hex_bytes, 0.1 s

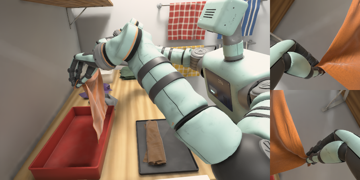R -168 159 666, -54 84 1, -71 -45 -53, 0, tips 13 35 106, 19 43 106, 3 38 105. L -171 160 406, -55 84 1, 73 48 -48, 0, tips 11 -32 105, 14 -42 105, 3 -39 105. Base. Camera 1258, -2 43 90, 100 5 0

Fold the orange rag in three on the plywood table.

84E78578882581C804FFF80080080080080080080080080084C88B78F7D080580CFFF800800800800800800800800800800800800
